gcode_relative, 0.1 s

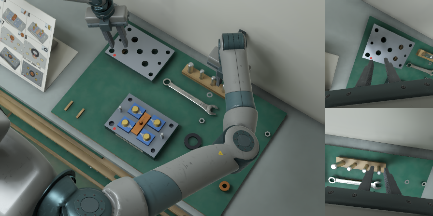R 725 -222 69, 0 0 -100, -1 -100 0, 32. L 641 147 115, 1 -18 -98, 50 -85 17, 35. Base. Camera -10 -527 1658, 32 25 -92, 57 -82 -3

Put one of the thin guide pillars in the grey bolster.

T2 G91 G1 X10.6 Y8.3 Z-4.2 A-2.8 B-2.0 C-5.9 S35.3
